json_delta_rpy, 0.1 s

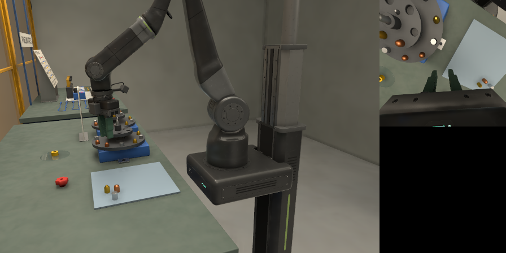R 448 -145 127, -1 -1 -100, -53 85 0, 26. Base. Camera 503 847 417, -33 -90 -27, -94 34 -2

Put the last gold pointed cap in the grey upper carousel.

{"arm": {"position": {"x": 3.0, "y": 22.2, "z": -5.7}, "rotation": {"roll": 0.1, "pitch": -0.2, "yaw": -3.8}}}
